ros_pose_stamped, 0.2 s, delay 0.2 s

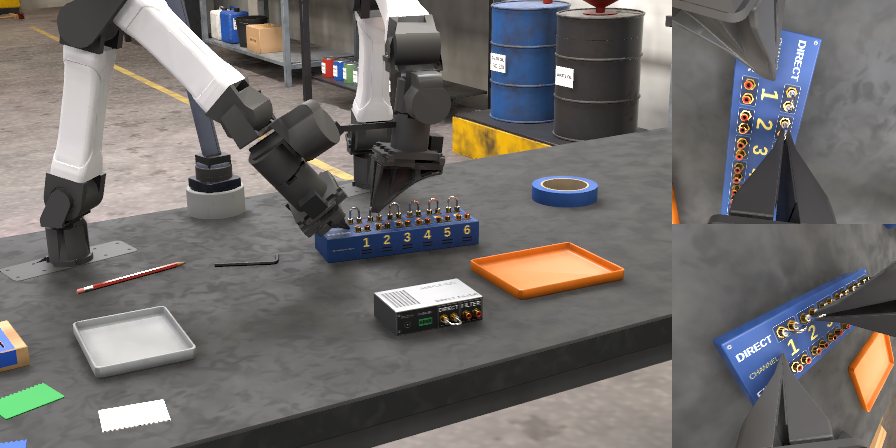R 333 20 51, 17 62 -76, 43 65 63, 0. L 331 83 66, -3 -13 -99, -92 38 -2, 2. Camera 1482 -882 517, -75 58 -30, 62 78 -3
right_pose: {position: {x: 0.3328, y: 0.0199, z: 0.0511}, orientation: {x: 0.241, y: 0.907, z: 0.345, w: 0.003}}
right_gripper: {position: 0.0000}
left_pose: {position: {x: 0.3313, y: 0.0826, z: 0.0656}, orientation: {x: 0.553, y: -0.830, z: 0.046, w: 0.051}}
left_gripper: {position: 0.0024}

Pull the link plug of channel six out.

right_pose: {position: {x: 0.3328, y: 0.0199, z: 0.0511}, orientation: {x: 0.241, y: 0.908, z: 0.344, w: 0.003}}
left_pose: {position: {x: 0.3325, y: 0.0833, z: 0.0787}, orientation: {x: 0.553, y: -0.830, z: 0.041, w: 0.049}}
left_gripper: {position: 0.0214}
